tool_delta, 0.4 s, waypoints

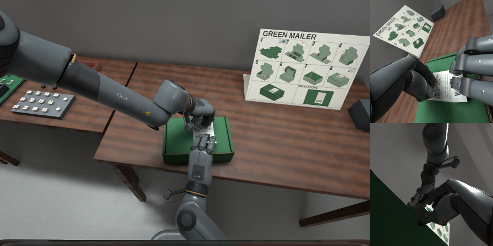R 62 524 295, 34 39 86, -3 -91 42, 15, tips 16 31 123, 25 63 124, 6 63 124, -14 64 121. L 62 544 379, 0 100 0, -85 0 -52, 12, tips 19 -31 124, 25 -60 125, 6 -60 124, -14 -61 121. Base. Head 0 54. Camera 639, 0 81 58, 100 0 0

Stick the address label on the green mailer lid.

R498497493500500500501t501499500i500500500m500500500r500500500 L498501505500500500488t499490497i500504499m500502500r500499500 E500500
